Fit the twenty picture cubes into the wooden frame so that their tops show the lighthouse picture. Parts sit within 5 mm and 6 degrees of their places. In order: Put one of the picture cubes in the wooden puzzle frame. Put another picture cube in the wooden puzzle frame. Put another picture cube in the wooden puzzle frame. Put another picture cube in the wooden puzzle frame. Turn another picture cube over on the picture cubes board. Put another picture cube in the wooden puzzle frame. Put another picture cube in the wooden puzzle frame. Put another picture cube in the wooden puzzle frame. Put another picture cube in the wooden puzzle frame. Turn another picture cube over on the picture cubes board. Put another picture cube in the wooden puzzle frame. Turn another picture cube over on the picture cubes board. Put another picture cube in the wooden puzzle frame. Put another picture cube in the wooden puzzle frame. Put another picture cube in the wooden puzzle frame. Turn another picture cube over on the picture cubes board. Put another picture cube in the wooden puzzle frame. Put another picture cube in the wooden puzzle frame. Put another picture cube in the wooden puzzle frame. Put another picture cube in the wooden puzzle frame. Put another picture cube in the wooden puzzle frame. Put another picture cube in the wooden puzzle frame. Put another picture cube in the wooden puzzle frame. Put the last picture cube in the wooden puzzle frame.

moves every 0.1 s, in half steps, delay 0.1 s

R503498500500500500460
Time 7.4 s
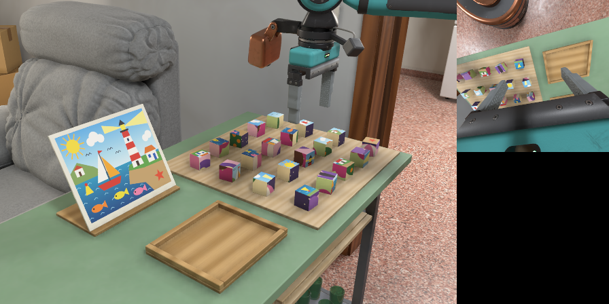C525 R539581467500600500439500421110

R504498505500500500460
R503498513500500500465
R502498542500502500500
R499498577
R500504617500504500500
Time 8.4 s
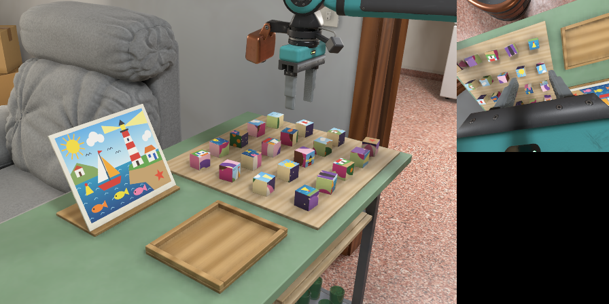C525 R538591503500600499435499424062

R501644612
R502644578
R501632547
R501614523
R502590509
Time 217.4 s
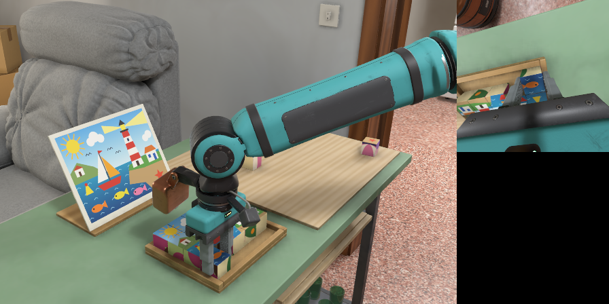C525 R495639424500600500440501420043

R503484500
R504460502
R502434503
R502416513498496501500
R501416532498490501500
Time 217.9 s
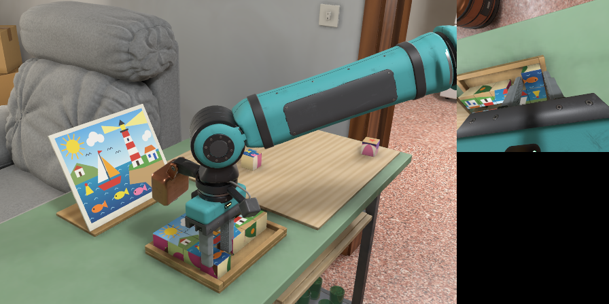C525 R495631424500600500440500420043

R502434566500480500500
R501458606500466500500
R500480641500454500500
R500492663500448500500
R501496674500444500500
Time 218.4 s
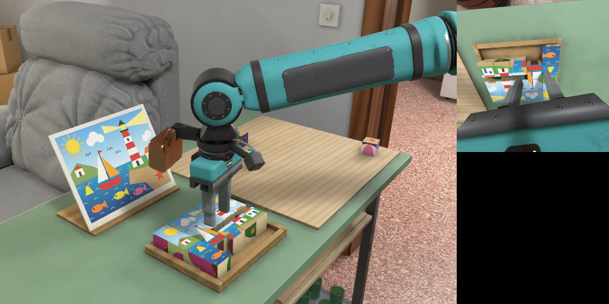C525 R495623445500600499460500408043

R501496678500442500500
R502496682503442501500
R501498681502442501500
R500498681502442500500
R500498681502442500500
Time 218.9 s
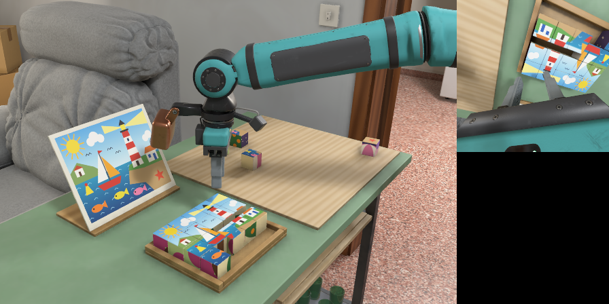C525 R494623480500600499499499400043

R501498682502442500500
R502498681502442500500
R502498681500442500500
R501498681500442500500
R502498680502442501500
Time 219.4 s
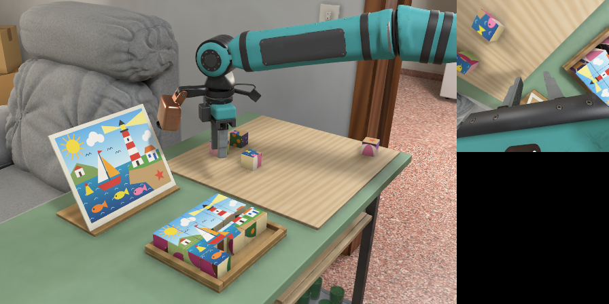C525 R494622517500600499539499408043

R501498676502444501500
R502500664502448501500
R501506645500454500500
R502512616500464500500
R503516581503474500500
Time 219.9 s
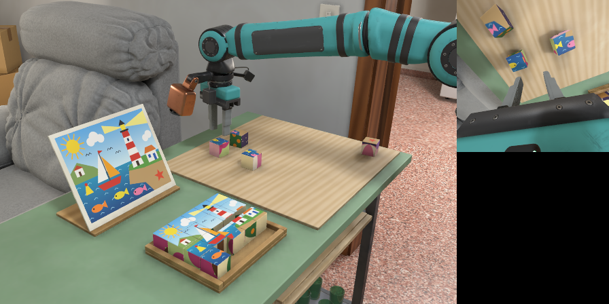C525 R494624548500600499568499427043

R503520549503484500500
R501520524
R501518510
R500514503
hold
